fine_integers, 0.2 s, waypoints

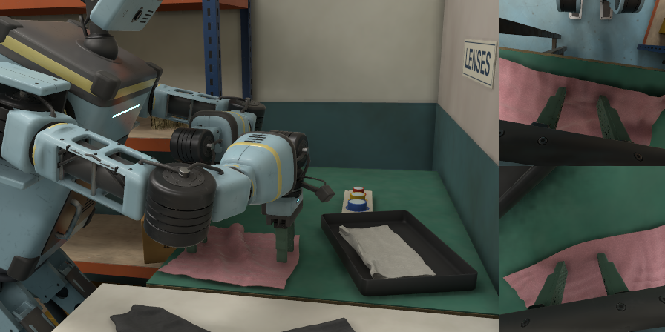R 512 -101 821, 0 0 -100, -21 -98 0, 45. L 325 -64 820, 0 0 -100, 21 98 0, 45. Base. Camera 541 -1067 1245, -10 96 -25, 100 10 -2
51157,-10110,82068,31229,-3351,-26,4453,32508,-6371,82050,-3353,-31215,-8,4519,0,0,0

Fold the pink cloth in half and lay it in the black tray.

51108,-10110,81701,31229,-3351,-27,4453,32507,-6371,81779,-3350,-31215,-11,4519,-15,-16,3
